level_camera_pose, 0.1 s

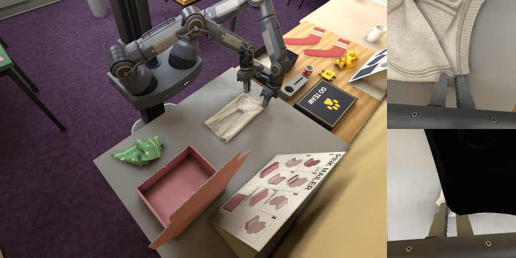R 310 814 795, 20 92 -33, -72 -9 -68, 12. L 390 817 697, -3 99 -10, 73 9 68, 13. Base. Camera 832, 1 83 55, 100 -2 0
R577704449520592467428491432012 L597704424497599490573509568013 B500500500

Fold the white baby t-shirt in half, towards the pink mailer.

R577704448520592467428491432009 L597705424497599490573509568010
